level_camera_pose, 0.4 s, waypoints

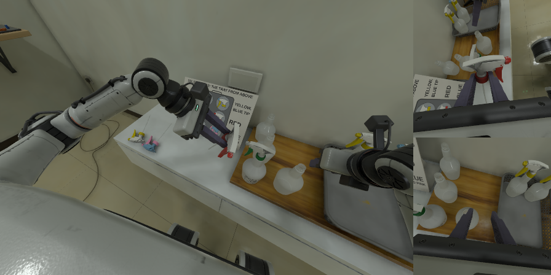R 367 380 219, 30 82 48, 90 -8 -42, 48. L 59 321 283, 65 76 5, -26 29 -92, 32. Base. Camera 994, 0 74 67, 100 0 0
R592595305530582548590492458048 L515580321565576505474529408032 B500500500

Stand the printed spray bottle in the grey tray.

R563596306527579555592496461048 L502570327586552497492507401023
